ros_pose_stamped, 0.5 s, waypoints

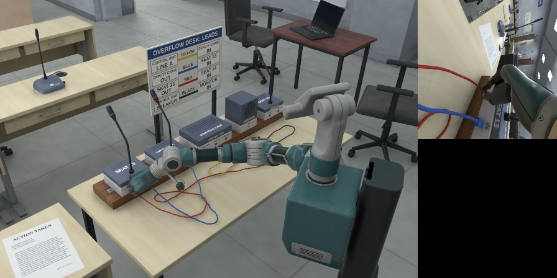R 733 -130 66, 54 -22 -81, 39 92 2, 0, tips 16 37 125, 17 53 126, 6 44 67, -9 41 60, -21 40 54. Base. Camera -27 891 1128, 34 -77 -55, -91 -41 0
pose: {position: {x: 0.7332, y: -0.1302, z: 0.0658}, orientation: {x: 0.194, y: 0.932, z: -0.054, w: 0.300}}
gripper: {position: 0.0000}
thumb: {thumb_x: 0.0160, thumb_y: 0.0372, thumb_z: 0.1249}
index: {index_x: 0.0173, index_y: 0.0531, index_z: 0.1261}
middle: {middle_x: 0.0062, middle_y: 0.0438, middle_z: 0.0673}
ring: {ring_x: -0.0095, ring_y: 0.0410, ring_z: 0.0598}
little: {little_x: -0.0210, little_y: 0.0399, little_z: 0.0540}
base: {forward: 0.0000, left: 0.0000, turn_left: 0.000}

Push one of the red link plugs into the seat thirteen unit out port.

pose: {position: {x: 0.7410, y: -0.1355, z: 0.0662}, orientation: {x: 0.196, y: 0.931, z: -0.055, w: 0.303}}
gripper: {position: 0.0001}
thumb: {thumb_x: 0.0166, thumb_y: 0.0539, thumb_z: 0.1194}
index: {index_x: 0.0195, index_y: 0.0357, index_z: 0.1196}
middle: {middle_x: 0.0062, middle_y: 0.0439, middle_z: 0.0655}
ring: {ring_x: -0.0101, ring_y: 0.0421, ring_z: 0.0582}
little: {little_x: -0.0210, little_y: 0.0409, little_z: 0.0535}
